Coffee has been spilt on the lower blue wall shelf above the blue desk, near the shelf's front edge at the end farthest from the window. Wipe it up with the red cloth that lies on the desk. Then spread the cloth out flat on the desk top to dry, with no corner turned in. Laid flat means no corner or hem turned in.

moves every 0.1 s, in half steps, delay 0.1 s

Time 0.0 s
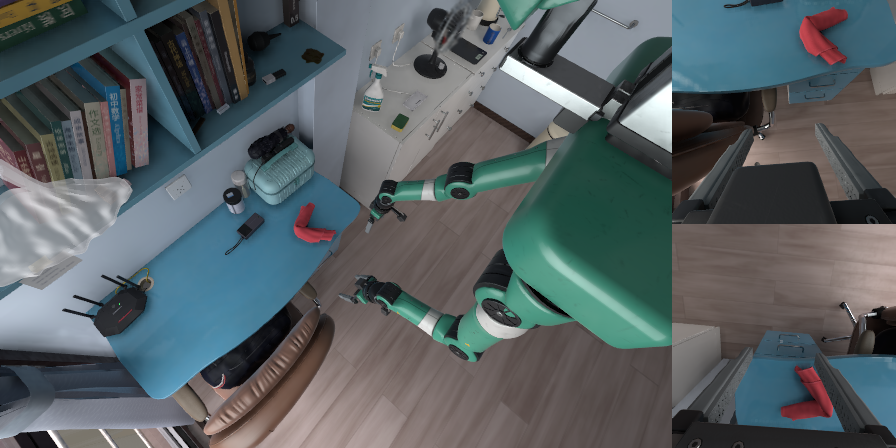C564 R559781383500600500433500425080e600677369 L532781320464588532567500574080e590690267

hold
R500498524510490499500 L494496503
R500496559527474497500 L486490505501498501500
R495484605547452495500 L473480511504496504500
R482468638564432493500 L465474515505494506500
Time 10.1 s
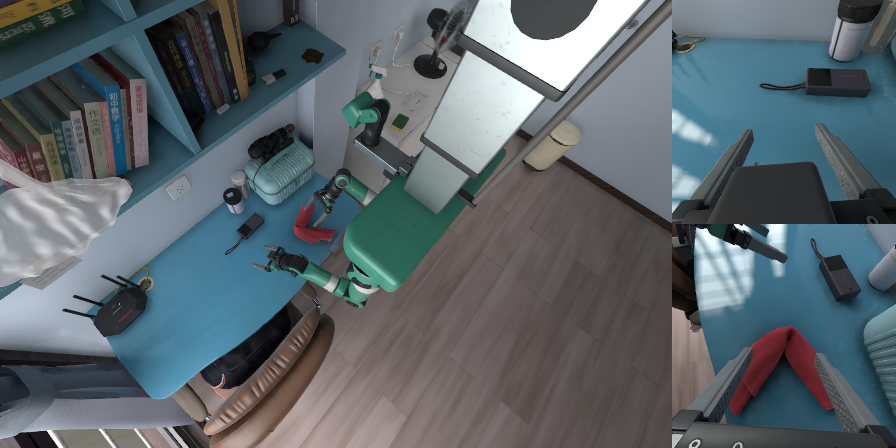C564 R494809402450582471450500587080e578777399 L442822361432564535546500589080e539782314

hold
hold
hold
R499504499
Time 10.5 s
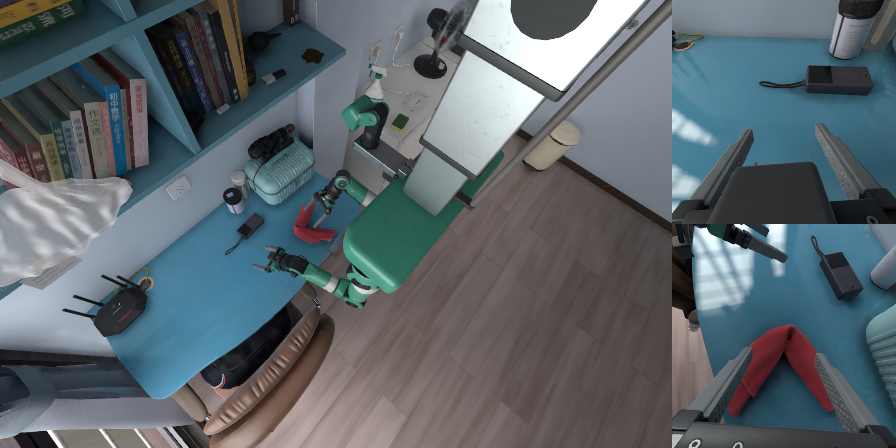C564 R494811402450582471450500587080e578779399 L442823361432564535546500589080e539784314

R489522494
R476542486 L500502500
R465564477
R459576473500498500500
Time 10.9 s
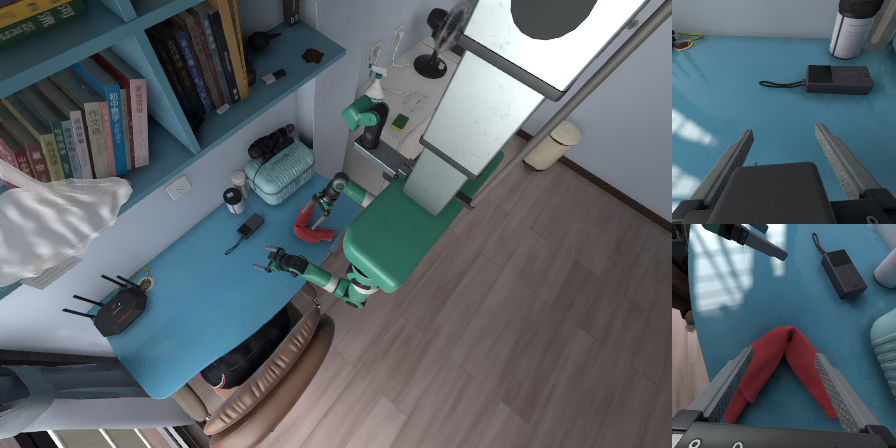C564 R492815400450582471450500587080e577779399 L442823361432564535546500589080e539784314

R459578473
R461572476
R468560480
R474548483
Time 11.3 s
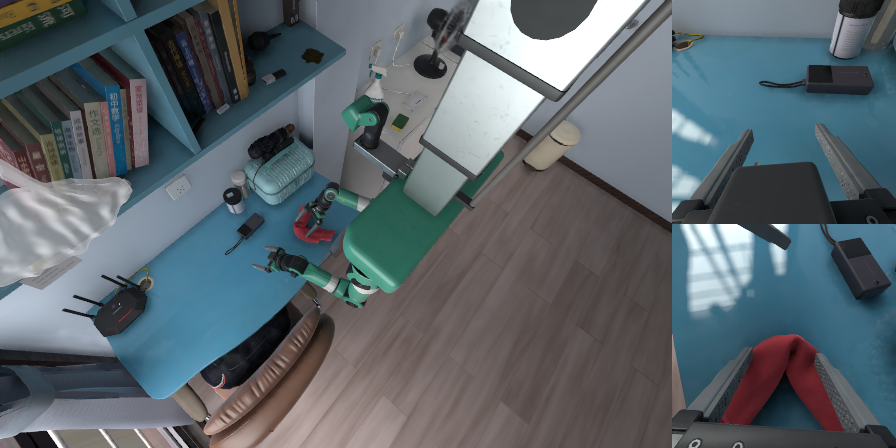C564 R485828396451582470449501586080e573778398 L442823361432564535546500589080e539784314

R483530491
hold
hold
R501504499500500500490
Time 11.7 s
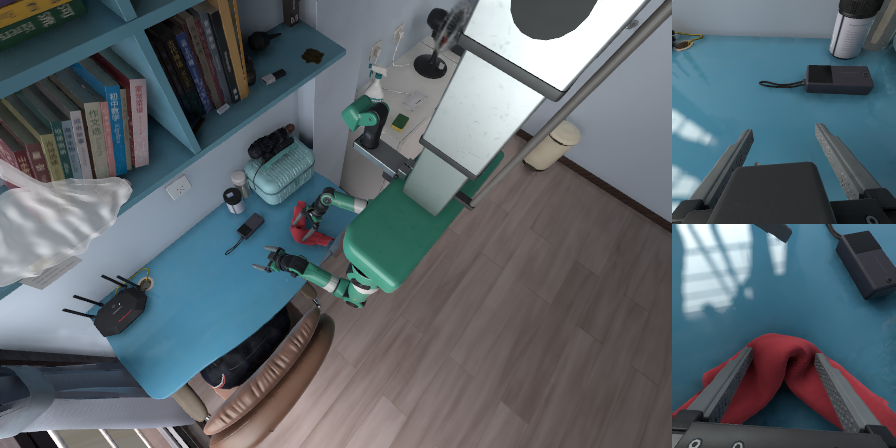C564 R482833394450582471449500586080e571776398 L442823361432564535546500589080e539784314

R501502499500500500490
R501502499500500500490
R501504499501500499490
R501504499501500499490
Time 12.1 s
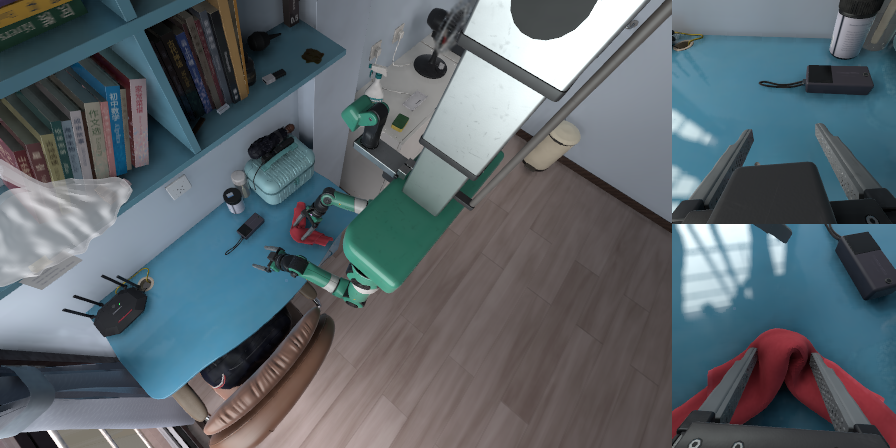C564 R482833394450582471449500586061e571776397 L442823361432564535546500589080e539784314

R501502499500500500490
R501502499499500499490
R503502500499500499490
R503504500499500499490
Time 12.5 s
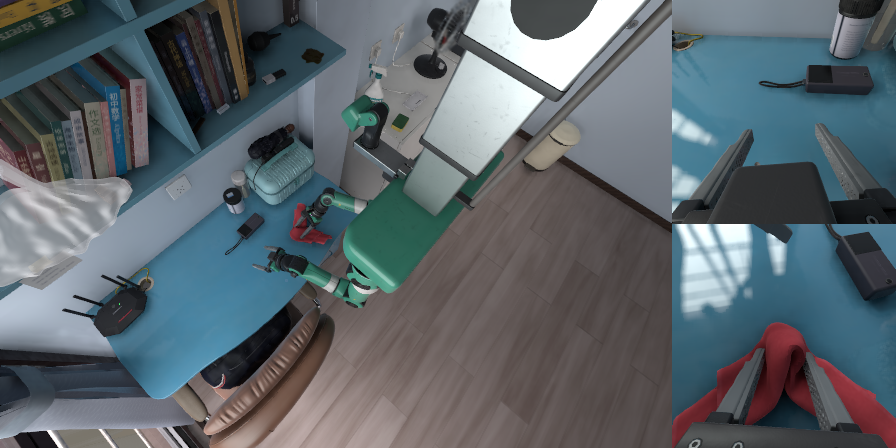C564 R482833394450582471449500586042e571777397 L442823361432564535546500589080e539784314

R503504500500500500490
R503504500500500500490
R501502499501500499490
R501502499501500499490
